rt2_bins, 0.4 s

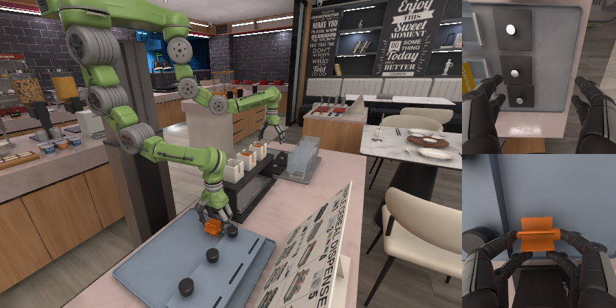R 489 -141 34, 0 0 -100, -100 0 0, 60, tips 18 -40 146, 18 36 146, -18 20 144, -18 -19 144. L 437 504 149, 0 0 -100, -100 0 0, 118, tips 18 66 147, 18 -67 147, -18 -67 147, -18 67 147. Base. Camera 863 -608 559, -50 77 -39, 85 53 -3

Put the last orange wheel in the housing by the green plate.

0 128 128 139 128 128 128 161 128 124 129 128 133 129 128 132 128 128 124 129 128 128 128 128 128 128 17 128 128 128 128 128 128 128 128 128 128 128 128 128 128 128
